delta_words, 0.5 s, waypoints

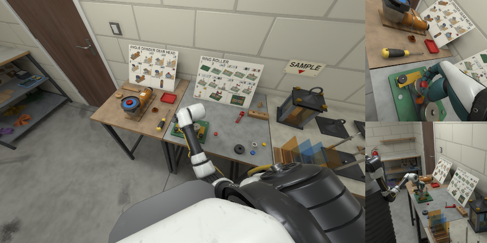R 10 623 486, 1 100 3, -38 -3 93, 13, tips 14 32 124, 23 60 125, 7 60 125, -10 43 56, -22 42 51. Base. Head -22 52. Camera 702, 0 79 62, 100 0 0

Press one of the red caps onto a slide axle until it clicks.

R right 4 up 14 near 3 tipnear 1 ccw 1 open 23t501488500i500511500m500514500r500498503l500500503 B500500500
